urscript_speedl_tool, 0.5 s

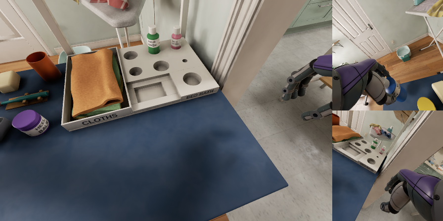R 264 232 172, 0 100 0, -22 0 98, 34, tips 15 22 124, 21 71 126, 4 71 125, -12 72 122. L -642 209 309, 0 100 0, 59 0 -81, 41, tips 15 -16 124, 24 -72 125, 6 -72 125, -10 -43 56. Base. Head 8 56. Camera 354, 0 83 56, 100 0 0

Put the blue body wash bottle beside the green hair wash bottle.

speedl(in_tool([0.000, 0.000, 0.000, 0.00, 0.00, 0.00]), a=5) # right
rq_move(165) # right
set_thumb([0.000, 0.000, 0.000]) # right
set_index([0.000, 0.000, 0.000]) # right
set_middle([0.000, 0.000, 0.000]) # right
set_ring([0.000, 0.000, 0.000]) # right
speedl(in_tool([0.076, 0.063, -0.077, 0.01, 0.00, 0.16]), a=5) # left
rq_move(186) # left
set_thumb([0.000, 0.000, 0.000]) # left
set_index([0.000, 0.000, 0.000]) # left
set_middle([0.000, 0.000, 0.000]) # left
set_ring([0.000, 0.000, 0.000]) # left
set_base([0.000, 0.000, 0.000])
set_head([0.00, 0.00])
